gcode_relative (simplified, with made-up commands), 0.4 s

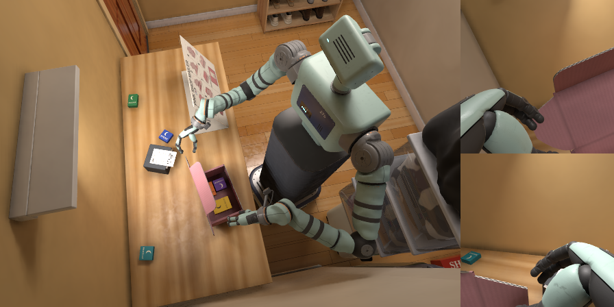R 533 -183 220, 33 64 -70, 89 -45 0, 39, tips 13 13 104, 17 65 105, 3 66 105. L 492 157 230, 29 -44 -85, -95 -3 -31, 40, tips 13 -13 105, 18 -65 106, 3 -66 105. Base. Camera 575 314 1300, -17 -34 -93, -87 49 -2

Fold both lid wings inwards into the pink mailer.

T1 G91 G1 X0.0 Y0.0 Z0.0 A0.0 B0.0 C0.0 S39.9
T2 G91 G1 X64.8 Y25.4 Z-6.4 A-16.6 B12.9 C4.5 S39.5
